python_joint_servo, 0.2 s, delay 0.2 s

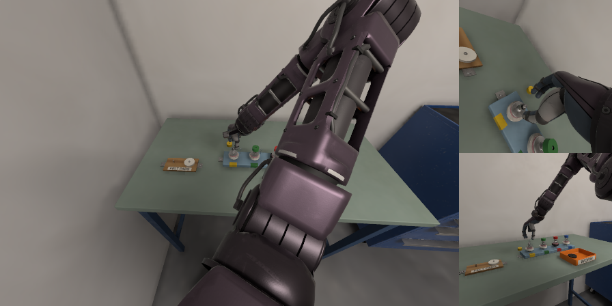R joints 9 130 -57 128 30 -26 115, 294 -483 952, 0 0 -100, 76 -65 0, 36, tips 13 15 105, 20 64 106, 5 64 105, -8 34 55, -18 33 49. Torso joints 648. Base. Head -61 46. Camera 88 -74 1370, 34 -61 -72, -88 -48 0
arm.servo_j([0.160, 2.276, -0.999, 2.240, 0.517, -0.453, 1.999])
arm.gripper.move(0.036)
arm.move_thumb(0.013, 0.015, 0.105)
arm.move_index(0.020, 0.064, 0.106)
arm.move_middle(0.005, 0.064, 0.105)
arm.move_ring(-0.008, 0.034, 0.055)
arm.move_little(-0.018, 0.033, 0.049)
torso.move(0.648)
base.move(0.000, 0.000, 0.000)
head.move(-1.067, 0.803)

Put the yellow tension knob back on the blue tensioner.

arm.servo_j([-0.077, 2.259, -0.848, 1.965, 0.665, -0.265, 1.928])
arm.gripper.move(0.037)
arm.move_thumb(0.013, 0.014, 0.105)
arm.move_index(0.019, 0.064, 0.106)
arm.move_little(-0.018, 0.033, 0.050)
